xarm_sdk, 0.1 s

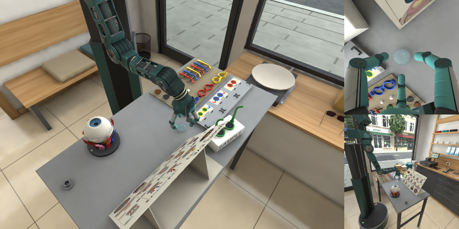R 369 334 48, 0 0 -100, -39 -92 0, 66, tips 0 -42 153, 36 21 153, -35 20 153. Base. Camera 941 240 759, -65 5 -75, 7 100 1
arm.set_servo_cartesian([369.4, 333.6, 47.6, 179.8, 0.1, -22.9])
arm.set_gripper_position(378)
arm.move_thumb(0.0, -41.6, 152.5)
arm.move_index(35.5, 20.5, 152.5)
arm.move_middle(-35.4, 20.4, 152.7)
base.move(0.0, 0.0, 0.0)

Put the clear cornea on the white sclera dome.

arm.set_servo_cartesian([369.4, 333.7, 47.5, 180.0, 0.2, -23.0])
arm.set_gripper_position(380)
arm.move_thumb(0.0, -41.4, 152.5)
arm.move_index(35.6, 21.1, 152.6)
arm.move_middle(-35.5, 21.0, 152.8)
